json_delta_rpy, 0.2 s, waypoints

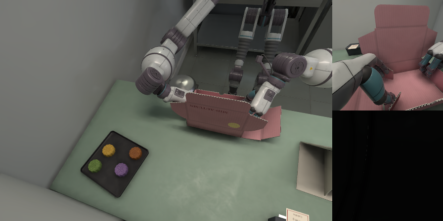R 795 -274 913, -2 13 -99, -5 99 13, 3, tips 22 51 151, 30 75 154, 6 75 153. L 776 -63 938, 9 -50 -86, -100 -5 -7, 67, tips 21 -14 153, 29 -103 155, 6 -100 155. Base. Camera 1261 -119 1654, -49 -29 -82, -32 94 -14

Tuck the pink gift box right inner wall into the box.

{"right": {"position": {"x": 0.1, "y": 0.3, "z": -0.9}, "rotation": {"roll": 0.0, "pitch": 0.1, "yaw": 0.0}, "grip": 0.00, "thumb": {"thumb_x": 2.4, "thumb_y": 21.9, "thumb_z": -9.3}, "index": {"index_x": -0.5, "index_y": -15.1, "index_z": -5.5}, "middle": {"middle_x": 0.3, "middle_y": -4.8, "middle_z": -2.2}}, "left": {"position": {"x": 1.8, "y": -16.7, "z": 0.0}, "rotation": {"roll": 0.0, "pitch": -0.1, "yaw": 0.0}, "grip": 0.76, "thumb": {"thumb_x": 1.0, "thumb_y": 15.0, "thumb_z": -1.0}, "index": {"index_x": 1.0, "index_y": -13.0, "index_z": -1.0}, "middle": {"middle_x": 0.0, "middle_y": -6.7, "middle_z": 0.0}}}
